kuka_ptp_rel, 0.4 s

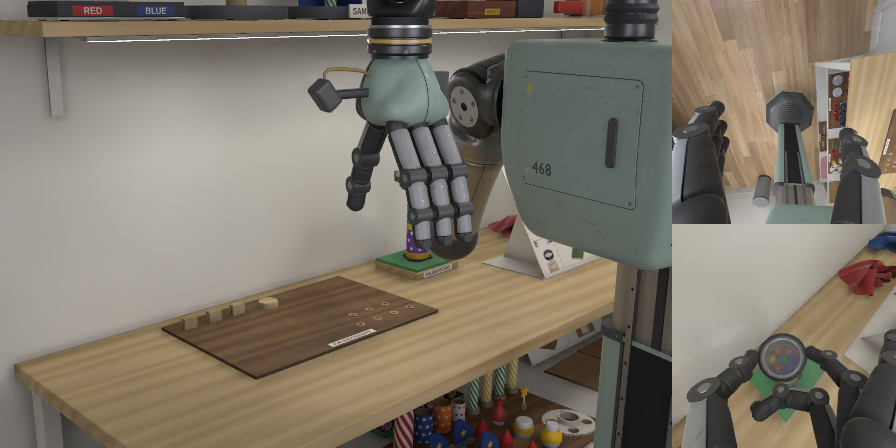R joints -14 29 119 85 12 -68 81, -264 -876 221, -39 -66 -64, -86 51 0, 52, tips 0 -38 145, 23 104 128, 0 32 147, -23 -22 98. L joints 145 20 -120 104 -71 47 -102, 476 100 448, 0 0 -100, 0 -100 0, 126, tips 0 76 145, 23 -74 147, 0 -74 147, -23 -74 147. Torso joints 775. Base. Camera 911 734 634, -49 -84 -25, -87 50 0

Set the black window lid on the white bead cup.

R: GRIP(66.9)
R: SET_thumb({thumb_x 0.0, thumb_y -17.6, thumb_z 0.8})
R: SET_middle({middle_x 0.0, middle_y 14.1, middle_z 2.2})
